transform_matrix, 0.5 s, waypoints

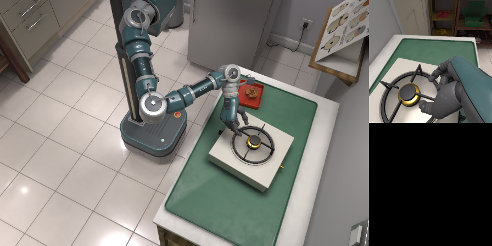R 587 -268 172, 65 -2 -76, -10 -99 -6, 26, tips 15 19 124, 15 76 125, 6 44 74, -10 41 66, -22 39 59. Base. Camera 609 -937 1216, -20 48 -85, 90 43 3
matrix: 0.757 -0.100 0.645 0.587 -0.116 -0.993 -0.017 -0.268 0.643 -0.062 -0.764 0.172; gripper: 0.026; thumb: 0.015 0.019 0.124; index: 0.015 0.076 0.125; middle: 0.006 0.044 0.074; ring: -0.010 0.041 0.066; little: -0.022 0.039 0.059
base: 0.000 0.000 0.000

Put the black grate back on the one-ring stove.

matrix: 0.638 0.169 0.752 0.506 0.106 -0.986 0.132 -0.272 0.763 -0.004 -0.646 0.241; gripper: 0.044; thumb: 0.015 0.006 0.124; index: 0.015 0.088 0.125
